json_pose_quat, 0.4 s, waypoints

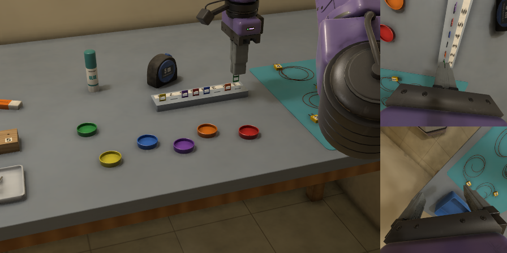R 587 16 140, 0 0 -100, 0 100 0, 94. L 575 479 67, 0 1 -100, 81 58 1, 1. Camera -418 293 537, 82 24 -52, 28 -96 0
{"right": {"position": [0.587, 0.016, 0.140], "rotation": [0.000, 0.000, -1.000, 0.000], "gripper": 0.094}, "left": {"position": [0.575, 0.479, 0.067], "rotation": [0.001, 0.458, 0.889, 0.003], "gripper": 0.001}}

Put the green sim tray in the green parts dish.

{"left": {"position": [0.460, 0.601, 0.083], "rotation": [0.040, 0.361, 0.920, 0.148], "gripper": 0.000}}
